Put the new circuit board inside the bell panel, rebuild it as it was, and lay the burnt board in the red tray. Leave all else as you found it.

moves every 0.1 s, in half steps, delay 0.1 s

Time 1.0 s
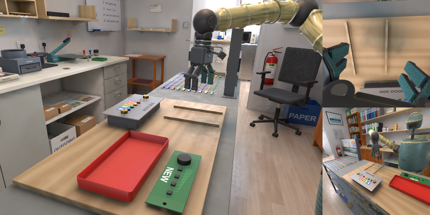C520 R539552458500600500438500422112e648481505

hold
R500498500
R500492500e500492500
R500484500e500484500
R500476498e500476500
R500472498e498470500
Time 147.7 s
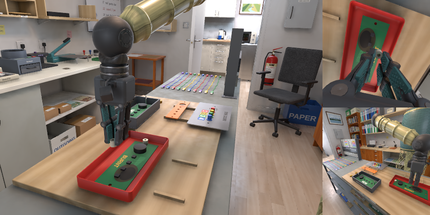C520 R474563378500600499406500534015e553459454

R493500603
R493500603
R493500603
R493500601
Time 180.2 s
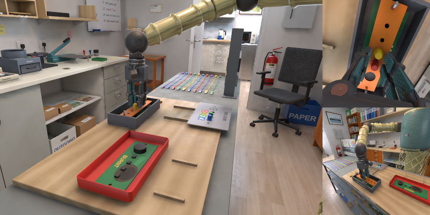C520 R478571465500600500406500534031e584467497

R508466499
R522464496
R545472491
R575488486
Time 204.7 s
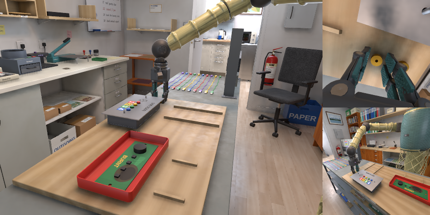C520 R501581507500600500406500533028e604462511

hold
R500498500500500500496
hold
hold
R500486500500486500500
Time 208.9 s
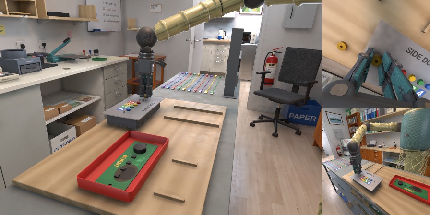C520 R486568487500600500489500401022e595464505

R500500498500582500500
R500500498500600500500
R500500498500604500500
R500500500500604500500e493482493
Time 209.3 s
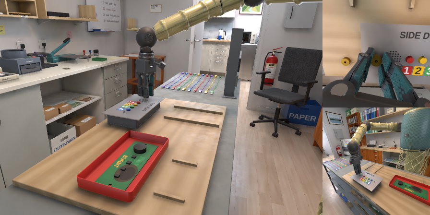C520 R486568487500600500435500424022e594462505

R500500500500604500500
R500500498500604500500
R500500498500604500500
R500500498500602500500
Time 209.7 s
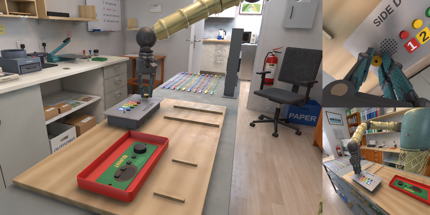C520 R486568487501600500400501491022e593459503

R500500498500604502500
R500500498500604502500e492478491
R500500500500604500500
R500500500500604500500
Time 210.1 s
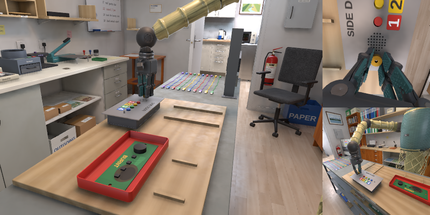C520 R486568487500600500423500564022e591455502

R500500498500602500500
R500500498500604500500
R500500498500606500500e487474484
R500500498500608500500
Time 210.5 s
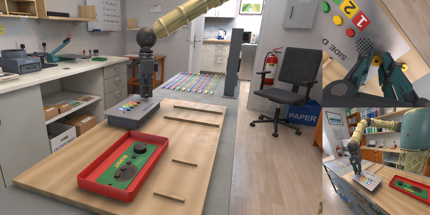C520 R486568487500600500490500599022e589451499

R500500498500610500500
R500500498500608500500
R500500498500608500500e483470477
R500498498500608500500
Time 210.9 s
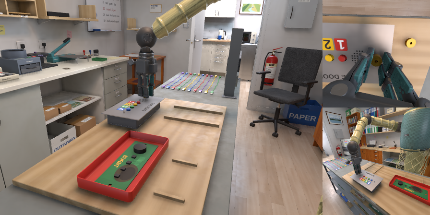C520 R486568487500600499566500576022e586445496

R500498498500608500500
R500498498500610500500
R500498498500610500500
R500498498500608500500e475470466
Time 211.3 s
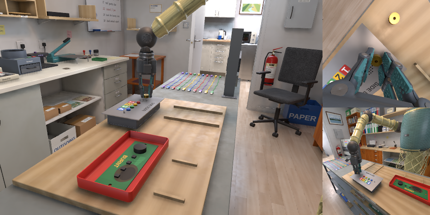C520 R486568487500600499600500504022e583439491

R500498498500608500500
R500498498500608500500
R500498498500608498500
R500498498500592498500
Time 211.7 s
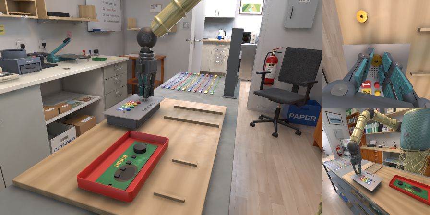C520 R486568487499600499571500430022e578433484

R500498498502550500500
hold
hold
R498500498500500500516
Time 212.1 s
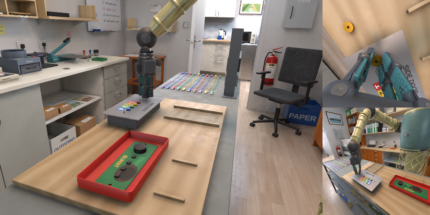C520 R486568487500600500545500411022e575430479

R498500498500492500500
R498502498500454500500e509510515
R500502500500412500500
R502500500500394500500
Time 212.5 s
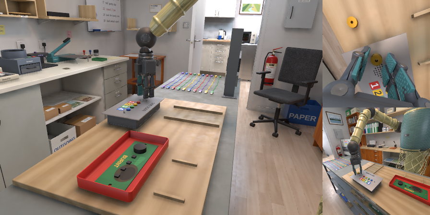C520 R485568487500600500565500424038e576431480

R502500502500392500500
R500500500500390500500e520528533
R500500498500390500500
R498498500500390500500
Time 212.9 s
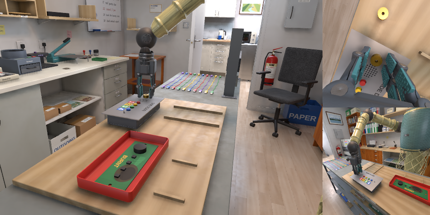C520 R486569487500600500600500495038e581437488

R500500500500390500500
R502502502500390500500
R500500500500392500500
R500500498500390500500e514524518
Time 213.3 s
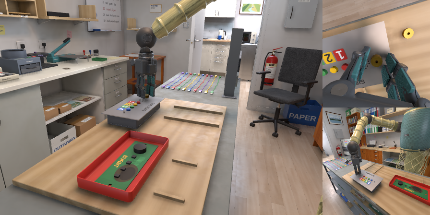C520 R486569487500600500571500570038e585444494

R500500498500392500500
R502500500500394500500
R500500500500394500500
R500500500500394500500
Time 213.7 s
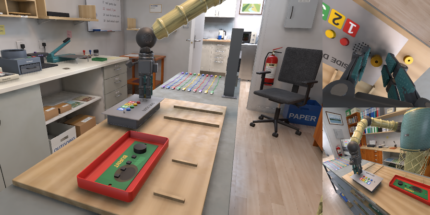C520 R486568487500600500499500600038e588449498

R500502498500396500500
R500498500500396500500
R500500498500396500500
R500500500500396500500
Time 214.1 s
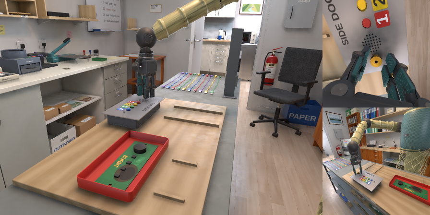C520 R486568487500600500428500570038e591454501

R500500500500396500500
R500500500500396500500e505512505
R502500498500394500500
R500500498500394500500
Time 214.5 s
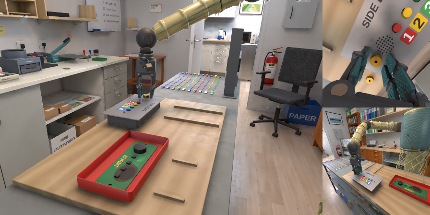C520 R486569487500600500400500499038e592458503

R500500500500396500500
R500500500500396500500
R500500500500396500500
R500500498500396500500e507522507
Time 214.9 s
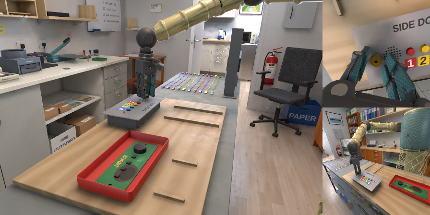C520 R486569487500600500430500429038e594461504

R500500500500394500500e514536512
R500500500500408500500
R500500500500448500500
hold
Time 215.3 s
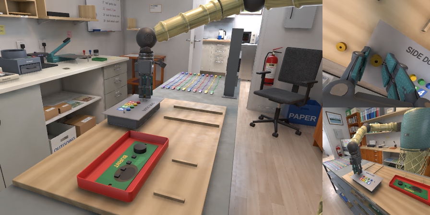C520 R486568487500600499492499400038e596467506

hold
hold
hold
hold
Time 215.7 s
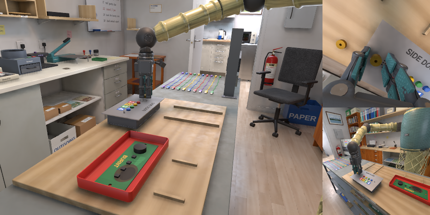C520 R486568487500600499494499400038e596467506

hold
R502500500
hold
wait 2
R500498500502498500481
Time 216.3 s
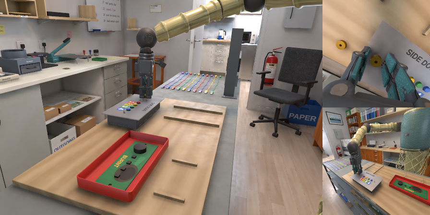C520 R486569487500600499494499400038e596467506

R500500500502506500500
R500500500500544502500
R500500500500582502500
R500500500500600500495e490474492
